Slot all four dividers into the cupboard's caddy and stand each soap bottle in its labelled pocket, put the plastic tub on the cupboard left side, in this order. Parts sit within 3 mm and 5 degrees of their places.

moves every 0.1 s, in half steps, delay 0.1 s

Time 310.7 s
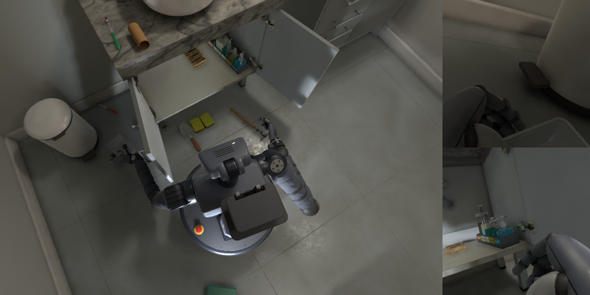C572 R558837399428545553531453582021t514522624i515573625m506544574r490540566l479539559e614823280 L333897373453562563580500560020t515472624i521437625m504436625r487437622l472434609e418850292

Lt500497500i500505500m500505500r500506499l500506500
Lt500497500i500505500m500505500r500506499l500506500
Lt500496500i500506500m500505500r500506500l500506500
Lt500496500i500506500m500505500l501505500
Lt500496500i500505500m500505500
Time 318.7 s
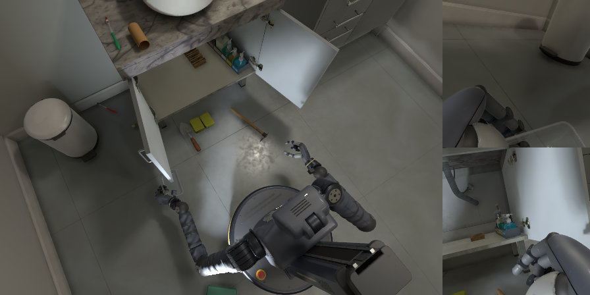C572 R601836360418545536512453587021t514522624i515573625m506544574r490540566l479539559e682823256 L420879316483561577598500521000t516463624i522449626m504450624r487452622l473451609e485847211

L498500498 B465502453
B471502461
B477502470
R498500500 L500500498 B484501479
B491501489
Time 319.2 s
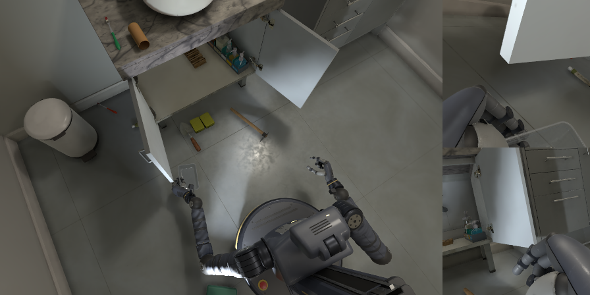C572 R630836339426545550527453584021t514522624i515573625m506544574r490540566l479539559e692823223 L443879327497561579600500504000t516463624i522449626m504450624r487452622l473451609e489847212

L498502498 B499501494
B509501488
B521501475
L502500502 B532500457
B542498442
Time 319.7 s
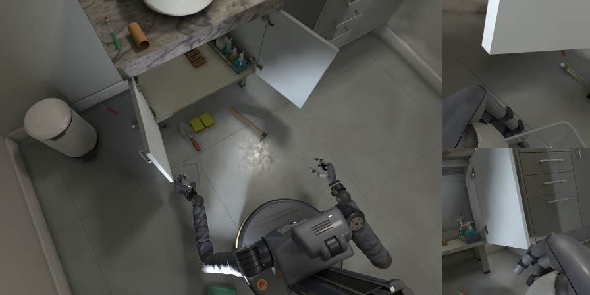C572 R632836339427545552530453583021t514522624i515573625m506544574r490540566l479539559e691823221 L446880333500561579600500501000t516463624i521449626m504450624r487452622l473451609e488847217

L502500504 B551497433
R502502500 B558496428
B562495424
B564495421
B565494423
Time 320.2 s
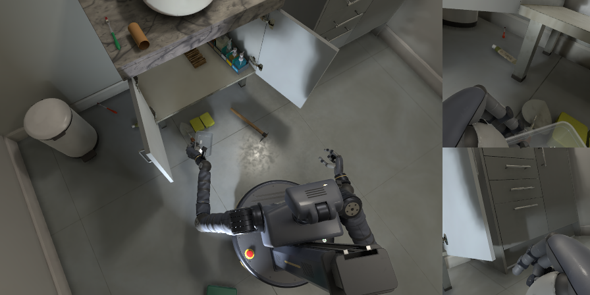C572 R650837354441545567548453574021t514522624i515573625m506544574r490540566l479539559e680823226 L467880391518561577597500478000t516463624i521449626m504450624r487452622l473451609e481847268

Lt500492497m501501500r500502499 B563494425
B559495432
B552496442
B544496451
L500498498 B534497462
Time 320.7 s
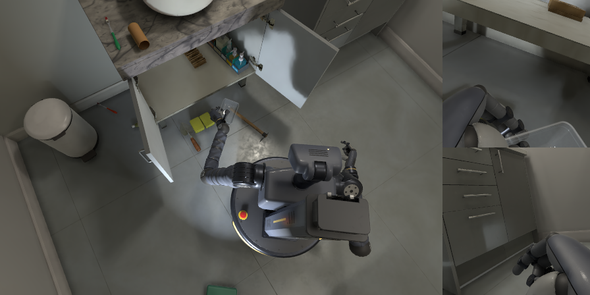C572 R676837366463545581567453557021t514522624i515573625m506544574r490540566l479539559e667823236 L511880454539562569587500451000t516463624i521449626m505450625r487452622l473451609e491847336

L498498498 B523498477
R498498502 B511498492
L496498498
hold
hold
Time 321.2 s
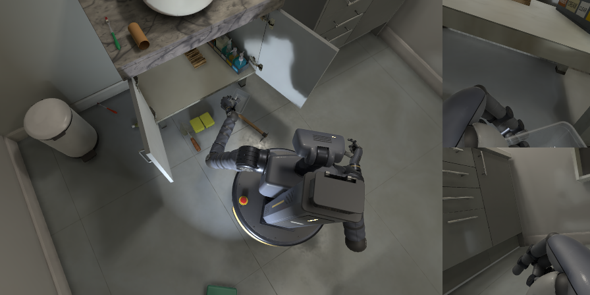C572 R682836369468545583571453553021t514522624i515573625m506544574r490540566l479539559e666823239 L522880466543561566584500446000t516463624i521449626m505450625r487452622l473451609e494847346

hold
L493482489 B500500500
L486462473500502498500
L478440458
L474424448500500498500e441462463
